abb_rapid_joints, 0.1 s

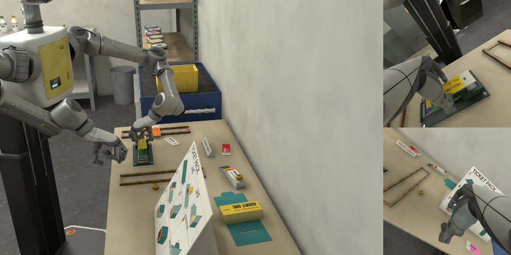R joints 85 96 -127 139 8 -32 87, 475 -329 192, 2 -1 -100, 94 35 2, 28, tips 15 20 122, 17 82 123, 7 47 80, -11 43 71. L joints 62 41 -88 87 -69 79 73, 421 120 56, -6 10 -99, 94 35 -2, 19, tips 16 -26 122, 18 -74 123, 7 -47 75, -11 -45 66. Torso joints 843. Base. Camera 1030 -1452 856, -21 89 -40, 98 22 -2
T_ROB_R: MoveAbsJ [85.1,96.0,-127.3,138.6,8.1,-31.8,86.7], vmax, fine, tool0;
T_ROB_R: g_MoveTo 27.9;
T_ROB_R: Set_thumb [14.7,20.4,122.2];
T_ROB_R: Set_index [16.9,81.5,123.2];
T_ROB_R: Set_middle [6.8,47.5,80.3];
T_ROB_R: Set_ring [-10.7,43.4,70.8];
T_ROB_L: MoveAbsJ [62.3,41.5,-87.8,87.2,-69.4,79.4,72.5], vmax, fine, tool0;
T_ROB_L: g_MoveTo 18.5;
T_ROB_L: Set_thumb [15.6,-25.7,121.9];
T_ROB_L: Set_index [17.7,-74.1,123.1];
T_ROB_L: Set_middle [7.0,-46.7,74.5];
T_ROB_L: Set_ring [-10.7,-44.6,66.2];
Set_torso [843.5];
Set_base [0.0,0.0,0.0];

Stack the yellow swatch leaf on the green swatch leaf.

T_ROB_R: g_MoveTo 28.0;
T_ROB_R: Set_thumb [14.4,20.4,122.2];
T_ROB_R: Set_middle [6.8,47.5,80.4];
T_ROB_R: Set_ring [-10.3,43.3,71.0];
T_ROB_L: MoveAbsJ [62.1,41.2,-87.9,86.8,-69.7,79.1,72.3], vmax, fine, tool0;
T_ROB_L: g_MoveTo 4.1;
T_ROB_L: Set_thumb [15.5,-30.0,120.9];
T_ROB_L: Set_index [18.1,-70.3,122.1];
T_ROB_L: Set_middle [7.0,-46.7,75.0];
T_ROB_L: Set_ring [-10.7,-44.2,66.9];
Set_base [0.0,0.1,0.0];
